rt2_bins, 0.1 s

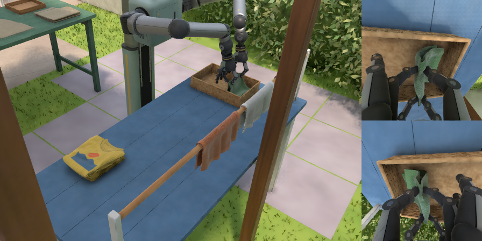R 580 39 885, 18 11 -98, -98 0 -18, 3, tips 0 -14 144, 23 78 145, 0 8 145, -23 78 145. L 577 152 881, 18 -10 -98, 98 1 18, 6, tips 0 11 143, 23 -86 142, 0 -12 145, -23 -85 142. Base. Camera 1387 -1502 1908, -48 63 -61, 79 62 3

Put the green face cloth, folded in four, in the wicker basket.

0 124 129 122 128 129 128 255 128 128 128 128 128 128 128 128 128 128 128 128 122 128 123 128 132 128 255 128 128 128 128 128 128 128 128 128 128 128 128 128 128 128
